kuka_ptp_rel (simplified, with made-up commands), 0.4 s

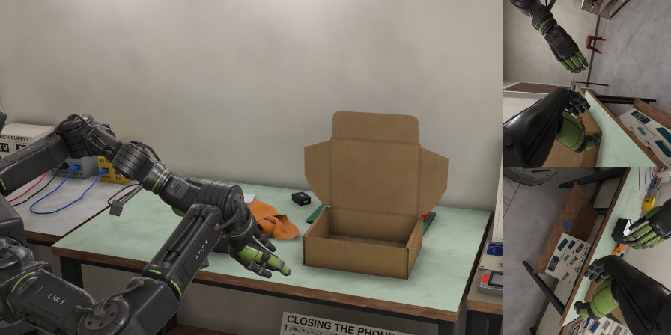R joints 94 79 -69 105 98 -74 -83, 491 -385 939, 69 -30 -66, 2 92 -39, 52, tips 15 13 124, 21 80 125, 4 80 126, -12 81 122, -27 83 109. L joints 107 10 -88 101 59 -56 16, 484 -146 942, 63 0 -78, -17 98 -14, 52, tips 15 -13 124, 21 -80 125, 4 -80 126, -12 -81 122, -27 -83 109. Torso joints 227. Base. Camera -207 -1523 1607, 47 82 -33, 86 -51 -3

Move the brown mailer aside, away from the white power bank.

R: PTP_REL {A1 -3.96, A2 0.55, A3 1.53, A4 -12.38, A5 18.76, A6 -1.53, A7 -4.29}
R: GRIP(52.4)
L: PTP_REL {A1 0.22, A2 -2.79, A3 -2.64, A4 -1.77, A5 1.11, A6 2.47, A7 -9.79}
L: GRIP(52.3)
